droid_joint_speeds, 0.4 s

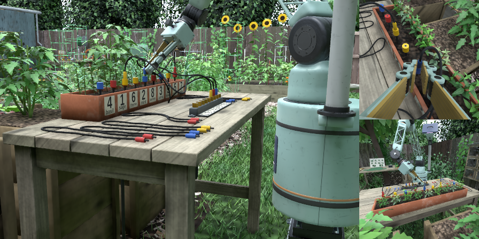R joints 39 35 114 -120 -55 40, 707 -239 157, 41 58 -70, 82 -58 0, 11. Torso joints 33. Camera 20 1204 228, 35 -92 -18, -93 -36 1

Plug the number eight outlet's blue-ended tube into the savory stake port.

[-0.01, 0.03, 0.01, 0.01, 0.04, -0.02, 1.00, 0.000]
